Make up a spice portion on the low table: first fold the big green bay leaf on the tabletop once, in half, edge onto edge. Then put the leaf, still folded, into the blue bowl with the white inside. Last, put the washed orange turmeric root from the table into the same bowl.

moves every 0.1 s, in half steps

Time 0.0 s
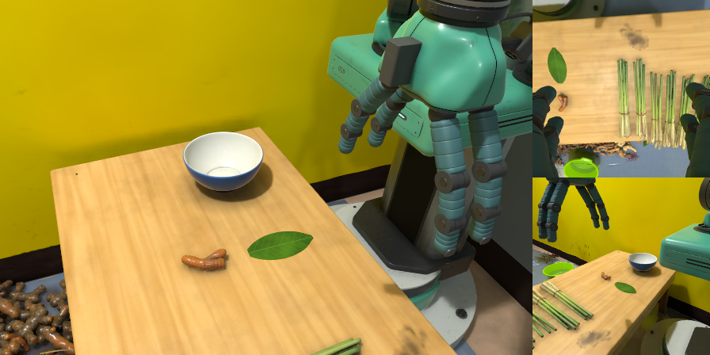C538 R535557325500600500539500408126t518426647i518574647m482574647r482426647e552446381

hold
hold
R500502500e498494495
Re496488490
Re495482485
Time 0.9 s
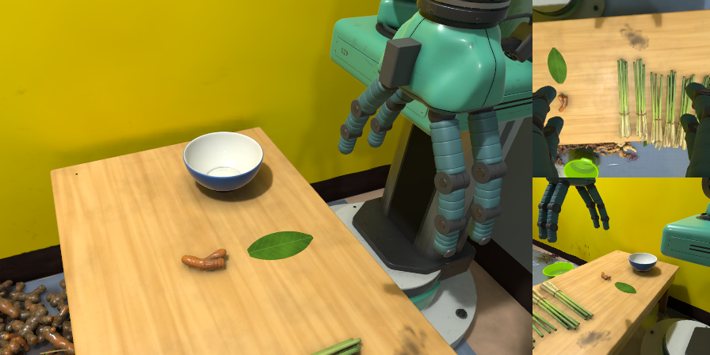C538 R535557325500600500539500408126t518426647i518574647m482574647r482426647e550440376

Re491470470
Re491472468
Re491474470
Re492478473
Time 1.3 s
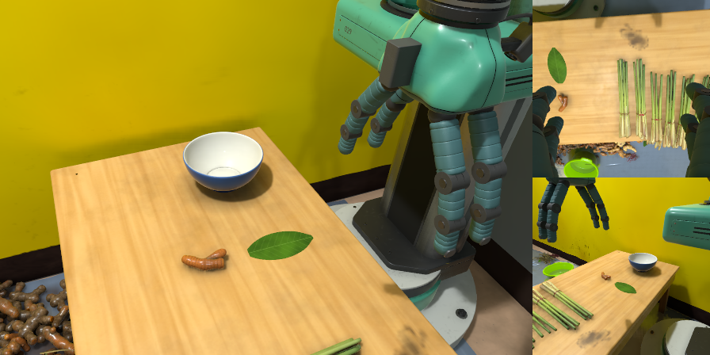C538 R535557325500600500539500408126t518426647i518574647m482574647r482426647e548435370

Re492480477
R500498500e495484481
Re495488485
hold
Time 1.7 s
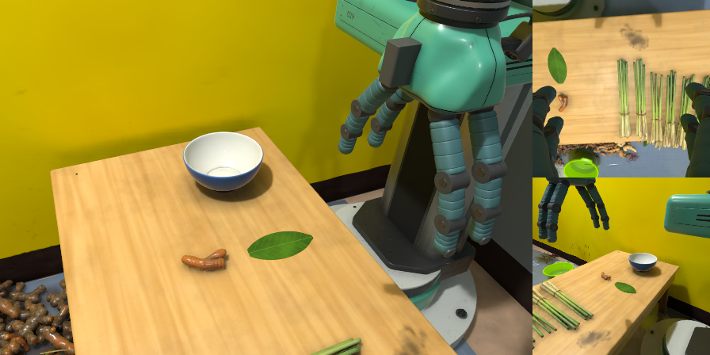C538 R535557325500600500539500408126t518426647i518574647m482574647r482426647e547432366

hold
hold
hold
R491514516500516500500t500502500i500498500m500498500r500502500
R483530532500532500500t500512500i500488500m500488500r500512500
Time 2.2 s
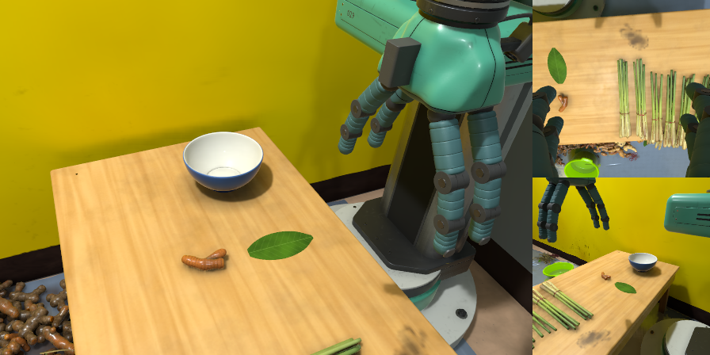C538 R534557326500600500536500407126t518427647i518573647m482573647r482427647e547431365

R476540542500542500500
R474540541500544500500t500510499i500489499m500489499r500511499
R474540541500544500500t500506499i500490499m500490499r500510499
R474540543500544500500t500506500i500489500m500489500r500511500
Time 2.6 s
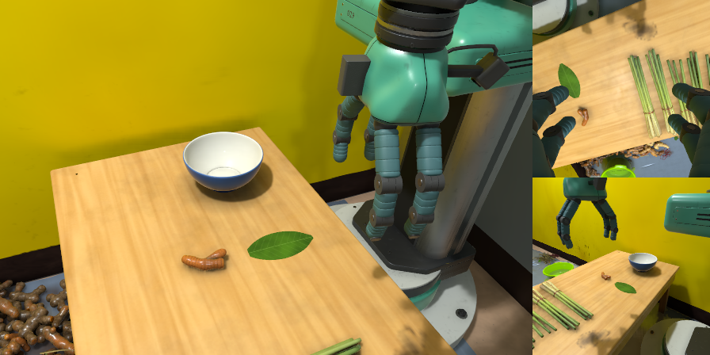C538 R529565334500600500508500400102t518440646i518558647m482558647r482442647e541434364

R476540542500542500500t500506500i500488500m500488500r500512500
R474538541500544500500t500506500i500487500m500487500r500513500
R474540541500544500500t500507500i500488500m500488500r500512500
R474540541500544500500t500508500i500488500m500488500r500512500
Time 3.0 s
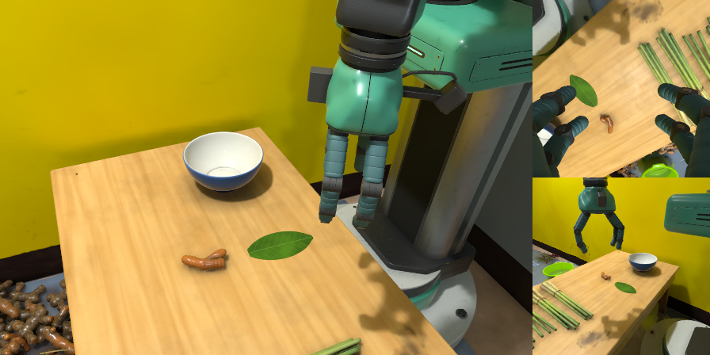C538 R525573342501600500479500402079t518448646i518543646m482543646r482457646e534438362

R476540542500542500500t500509500i500489500m500489500r500511500
R476540542500542500500t500509500i500495500m500495500r500505500
R474540541499542502500t500509500i500495500m500495500r500505500
R474540541502544501500t500511500
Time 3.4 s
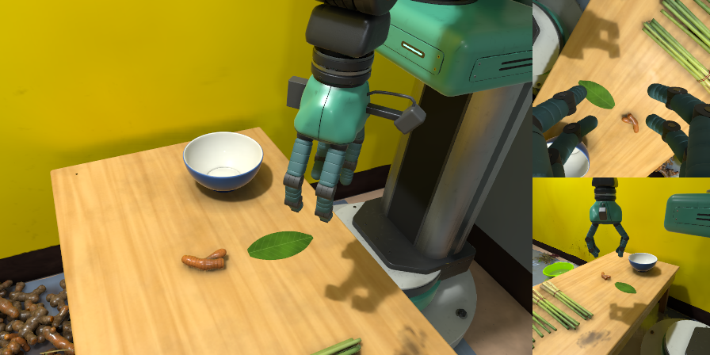C538 R520580349500600500456500410061t518458646i518535647m482535647r482465647e526443360

R474540541500544500500t500506499i500489498m500489498r500511498
R476542542500544500500t500503500i500499500m500499500r500501500
R478542543498542499500t500506500i500492499m500492499r500508499
R476540542500544500500t500502501i500504501m500504501r500496501
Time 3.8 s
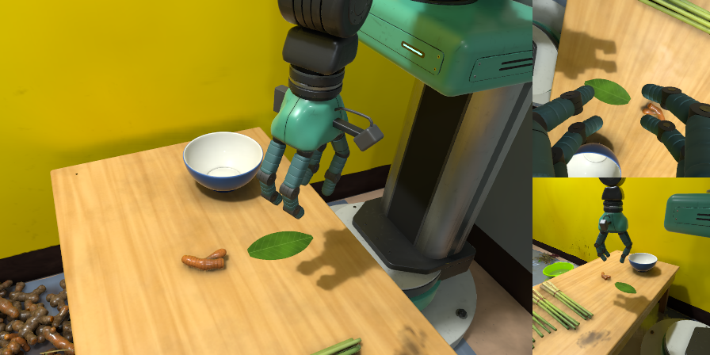C538 R515589358500600500429500430046t518467646i518528646m482528646r482472646e516450359

R474538541500544500500
R474540541500544500500t500499500
R475540540500542500500
R478536537502538501500
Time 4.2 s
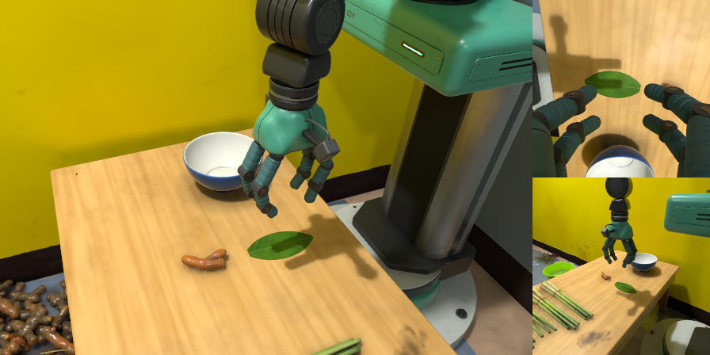C538 R510596366500600500412500453047t518468647i518531647m482531647r482469647e505458361

R486524524502526501500
hold
R499502502499502502500
hold
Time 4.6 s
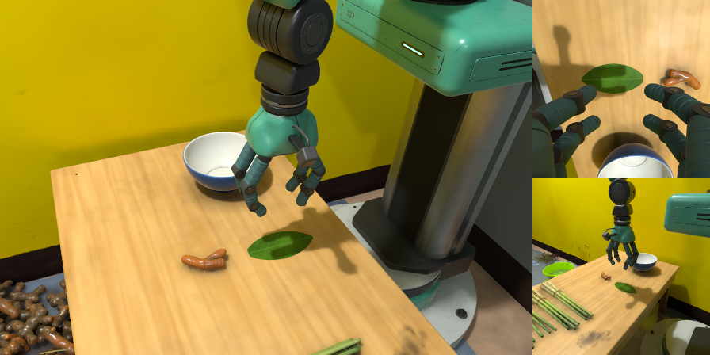C538 R508599369500600500407500463048t518468646i518532647m482532647r482468647e501462362

hold
hold
R508526506500502500500
R518554509
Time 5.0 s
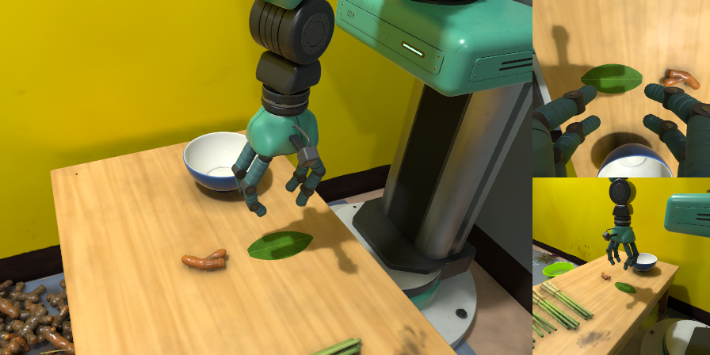C538 R508600369499600500407499464048t518468646i518532647m482532647r482468647e501463362

R521574511500504500500
R518574509
R512568507
R506560502
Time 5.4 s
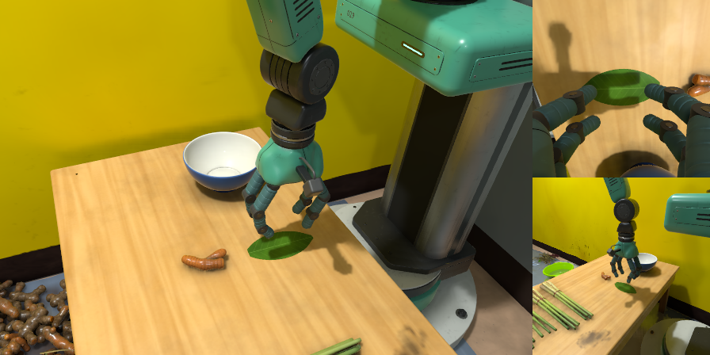C538 R512614371499600500406500465048t518468646i518532647m482532647r482468647e496479356

R502538501
R500516500
hold
hold
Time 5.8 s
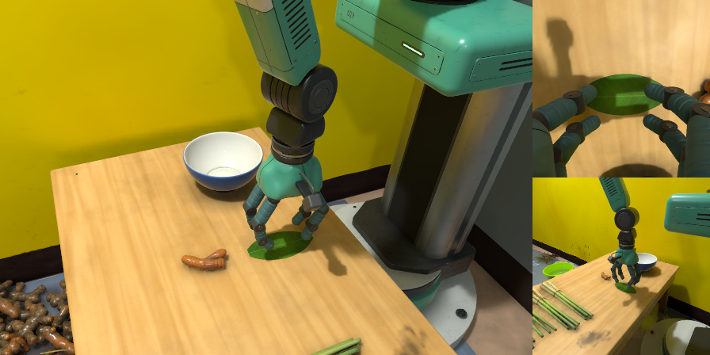C538 R512619371499600500406499465048t518468646i518532647m482532647r482468647e495485354

R499512502
R499524502
R499528502
R500524500
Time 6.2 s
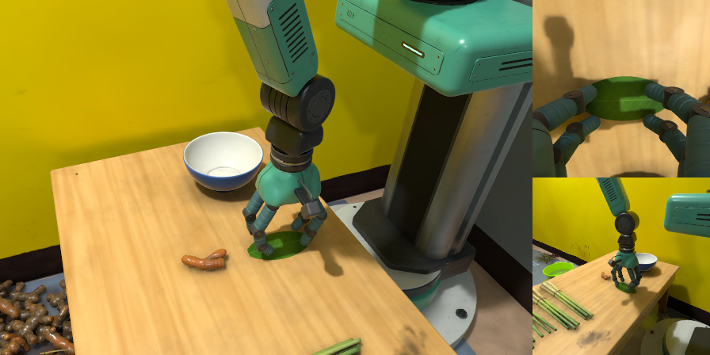C538 R512623371499600500406499465048t518468646i518532647m482532647r482468647e494489354

R500518500
R500512500
R500506500
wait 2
Rt500506500i500494500m500494500r500505500
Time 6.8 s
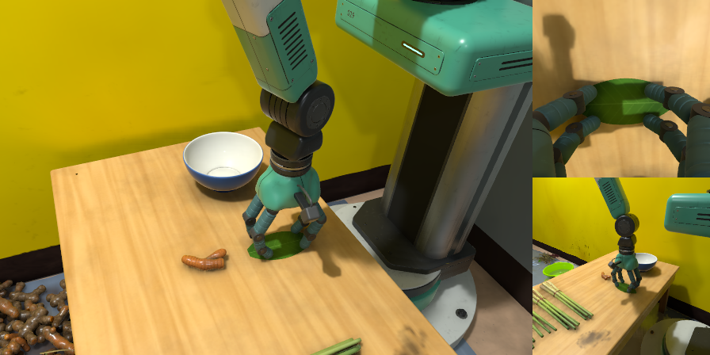C538 R512625371499600500406499465048t518468646i518532646m482532646r482468646e493491354

hold
Ri500495500m500495500
hold
hold
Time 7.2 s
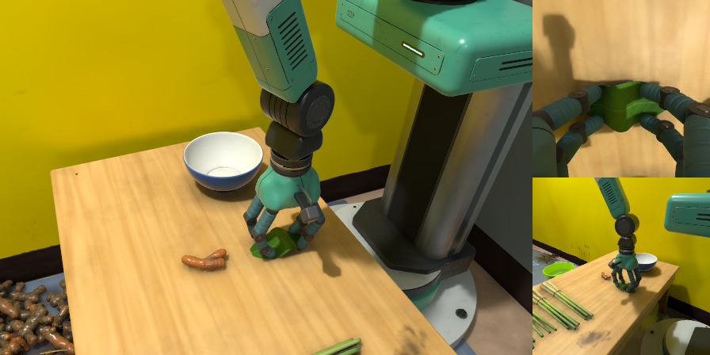C538 R512625371499600500406499465038t518473646i518527646m482528646r482472646e493491354

hold
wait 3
Rt500505500i500494500m500493500r500506500
hold
hold
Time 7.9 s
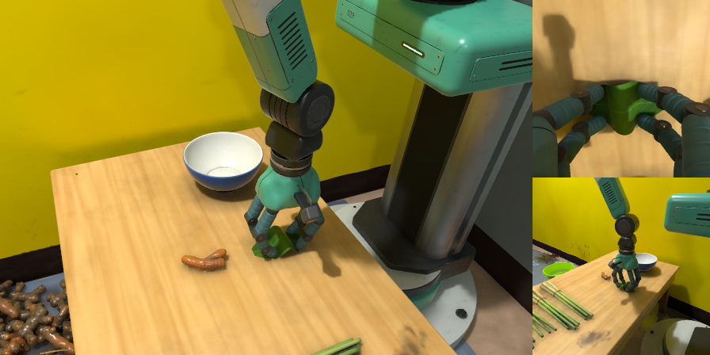C538 R512625371499600500406499465031t518476646i518524646m482524646r482476646e493491354

Rt500504500
Rt500505500
Rt500506500
hold
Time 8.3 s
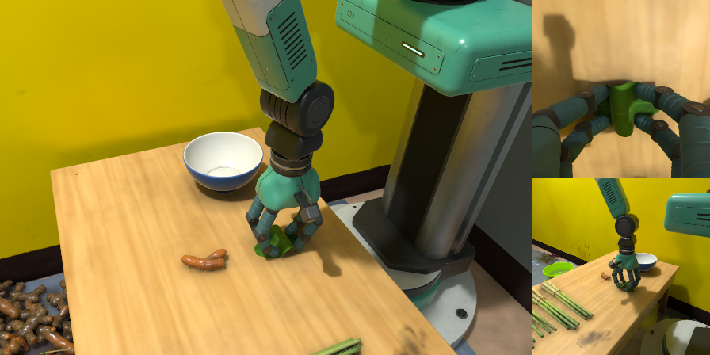C538 R512625371499600500406499465025t518481646i518521646m482522646r482479646e493491354

Rt500501501r500500501
Rt500498501
Rt500494501
Rt500491500
R500506500500500500500t500489500
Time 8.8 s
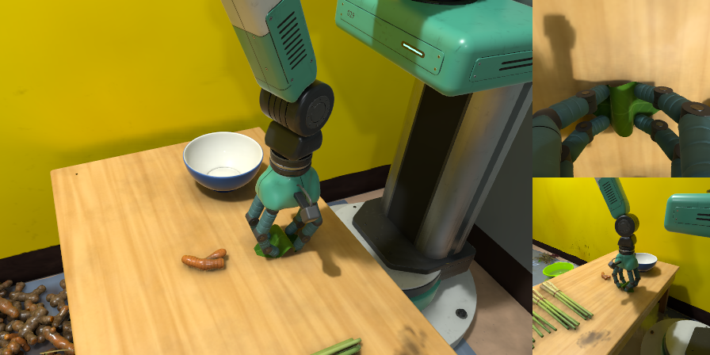C538 R512625371500600500406500465026t518479647i518521646m482521646r482479646e493491354

hold
Rt500501500
Rt500505500
Rt500506500
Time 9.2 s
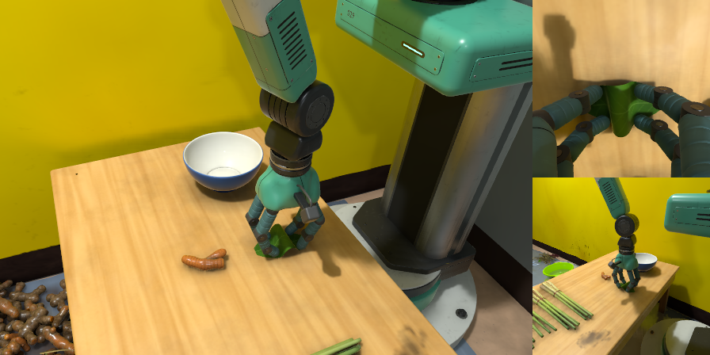C538 R512625371500600500406500465030t518475647i518521646m482521646r482479646e493491354

Rt500502500i500499500m500498500r500501500
Rt500513499i500494500m500493500r500506500
Rt500512501
hold
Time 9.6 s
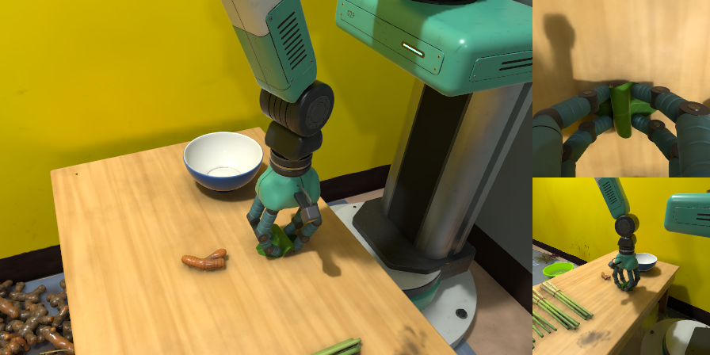C538 R512625371500600500406500465016t519485647i518517646m482517646r482484646e493491354

Rt500503501
hold
hold
hold
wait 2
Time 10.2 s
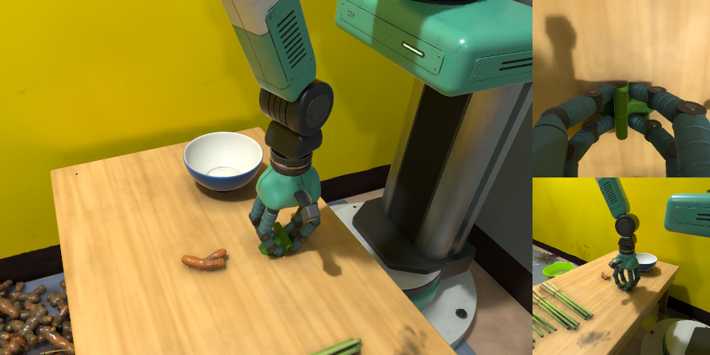C538 R512624372500600500406500465012t519487647i518515646m482515646r482485646e493491354

Rt500508498i500491498m500490498r500509498
Rt500518494
Rt499519493i500491498r500509498
R498504499t499518491
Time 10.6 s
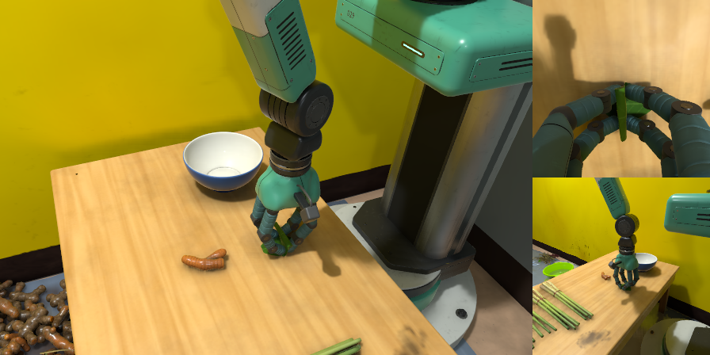C538 R512625372500600500406500465000t518496646i518511645m482508645r482492645e493491354

hold
Rt500512493
Rt500503498
Rt500500499
Rt500500499
hold
Rt500501499
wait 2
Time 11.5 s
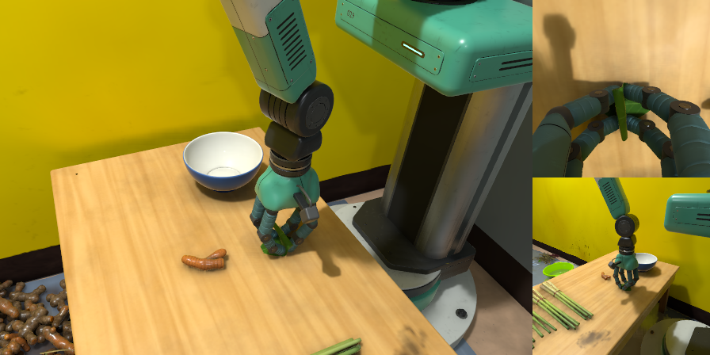C538 R512625371499600500406499465000t518494645i518510645m482508645r482492645e493491354

R500490500500486500500
R500476500500472500500
R504470502500462500500
R505472504501460498500
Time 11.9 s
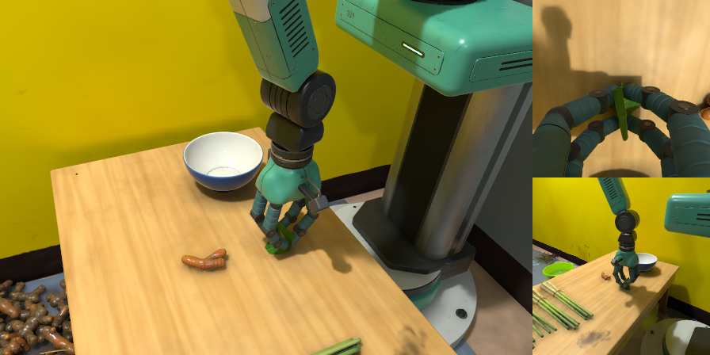C538 R512621372500600500414499449000t518493646i518509646m482508646r482492645e494487354

R505476504500460500500
R506476507501464498500
R511474511509476489500
R515472515520490478500
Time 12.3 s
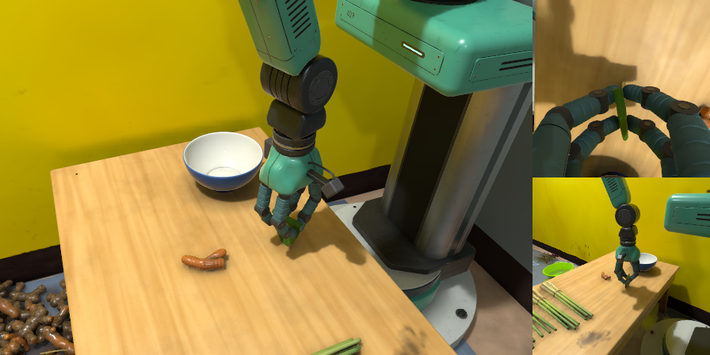C538 R514616373504600503426505433000t518493646i518509645m482508646r482492645e495482356

R517476516527498472500
R517484516530500469500
R514494514531500467500
R511500511531500467500
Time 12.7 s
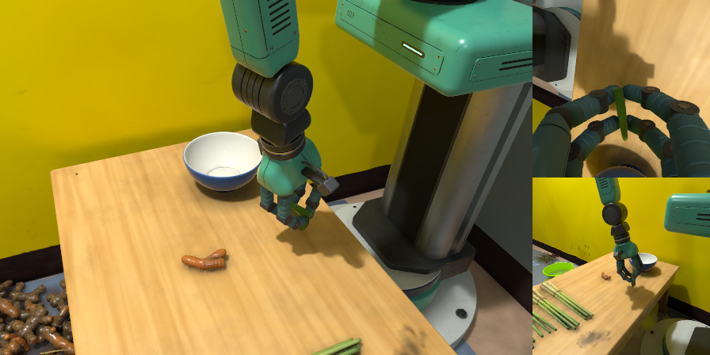C538 R518613377524594522431533436000t518493646i518509645m482508646r482492645e496478356

R507506509531500467500
R505508504531500467500
R500510500531500467500
R493512495530500469500
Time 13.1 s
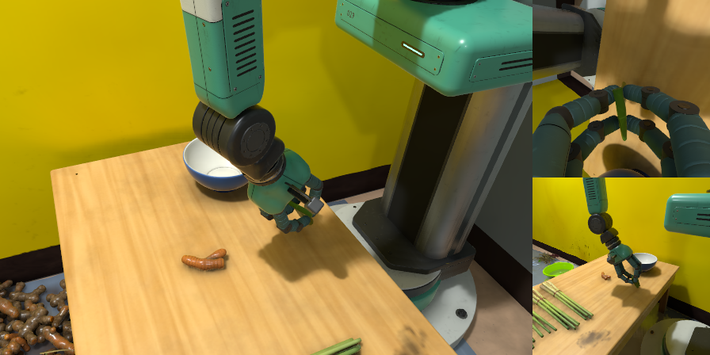C538 R519614378543581540440559445000t518493646i518509645m482508646r482492645e494486355

R489514491523500477500
R484518487512500486500
R480518481502500496500
R475520477495500507500
